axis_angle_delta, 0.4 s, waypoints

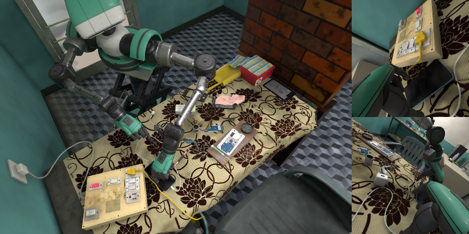R 422 332 72, -7 23 -97, 26 94 21, 71, tips 15 -12 123, 15 104 124, 6 44 74, -10 40 66, -21 39 59. L 541 505 39, 8 20 -98, -94 33 -1, 54, tips 15 1 125, 15 -94 125, 6 -44 74, -10 -40 66, -21 -39 59. Camera 799 755 937, -50 -30 -81, -44 90 -7

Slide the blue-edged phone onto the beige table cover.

right position: 0.0 0.0 0.0; gripper: 7.1; thumb: 0.0 0.0 0.0; index: 0.0 0.3 -0.1; middle: 0.0 0.0 0.0; ring: 0.0 0.0 0.0; little: 0.1 -0.1 0.1
left position: 1.1 -0.4 -1.2; rotation: -0.60 -0.80 0.02 0.5; gripper: 5.5; thumb: 0.0 0.1 0.0; middle: 0.0 0.0 0.0; ring: 0.0 0.0 -0.1; little: 0.0 0.0 0.0
